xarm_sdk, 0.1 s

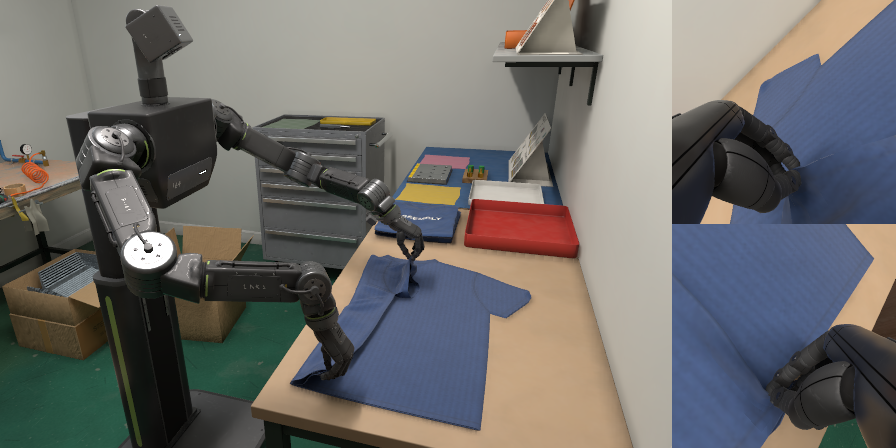R 571 -257 851, -39 0 -92, 92 -1 -39, 0, tips 14 43 101, 19 48 106, 3 45 105, -11 40 102, -23 41 92. L 654 221 895, 6 0 -100, -100 -3 -6, 0, tips 14 -38 102, 18 -49 105, 4 -47 104, -10 -44 102, -23 -46 92. Base. Camera 855 -1033 1496, -29 88 -37, 95 31 -2
right.set_servo_cartesian([570.6, -256.7, 851.0, -157.1, 0.3, 89.8])
right.set_gripper_position(0)
right.move_thumb(13.9, 43.4, 100.7)
right.move_index(18.7, 48.5, 106.5)
right.move_middle(2.5, 44.6, 104.6)
right.move_ring(-10.8, 39.9, 102.2)
right.move_little(-23.3, 41.1, 91.6)
left.set_servo_cartesian([654.0, 220.6, 894.8, -176.3, 0.0, -88.3])
left.set_gripper_position(0)
left.move_thumb(13.8, -37.5, 101.8)
left.move_index(17.8, -49.2, 105.3)
left.move_middle(3.9, -47.2, 103.9)
left.move_ring(-10.4, -44.2, 102.2)
left.move_little(-23.1, -45.7, 91.9)
base.move(0.0, 0.0, 0.0)

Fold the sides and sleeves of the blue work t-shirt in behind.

right.set_servo_cartesian([560.0, -256.0, 867.0, -159.2, 0.1, 89.8])
right.move_thumb(17.3, 65.2, 86.9)
right.move_index(16.5, 27.1, 96.1)
right.move_middle(4.1, 36.7, 100.7)
right.move_ring(-10.8, 39.8, 102.2)
right.move_little(-23.2, 41.0, 91.6)
left.set_servo_cartesian([627.6, 216.7, 930.9, -177.0, 0.0, -89.3])
left.set_gripper_position(4)
left.move_thumb(14.4, -47.4, 97.6)
left.move_index(17.1, -40.3, 102.1)
left.move_middle(4.0, -44.7, 102.8)
left.move_ring(-10.4, -44.7, 102.2)
left.move_little(-22.6, -46.4, 91.9)
base.move(0.2, -0.1, 0.0)
